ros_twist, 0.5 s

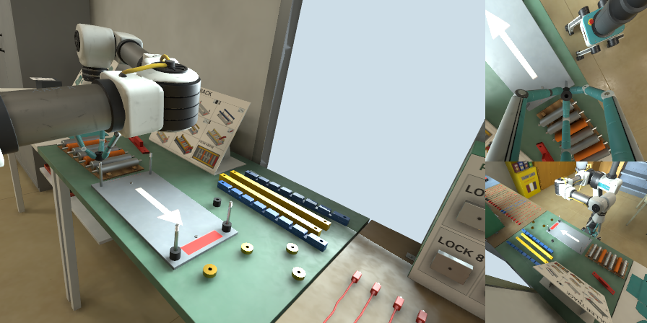R 401 196 113, 0 0 -100, -61 79 0, 18, tips 0 -14 198, 13 8 199, -14 9 199. Base. Camera 232 -589 453, 62 69 -38, 78 -61 16

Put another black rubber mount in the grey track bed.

twist: {linear: {x: 0.000, y: -0.002, z: -0.019}, angular: {x: 0.00, y: 0.00, z: 0.00}}
gripper: {position: 0.003}
thumb: {thumb_x: 0.000, thumb_y: 0.000, thumb_z: 0.000}
index: {index_x: 0.000, index_y: 0.000, index_z: 0.000}
middle: {middle_x: 0.000, middle_y: 0.000, middle_z: 0.000}
cmd_vel: {linear: {x: 0.000, y: 0.000}, angular: {z: 0.000}}
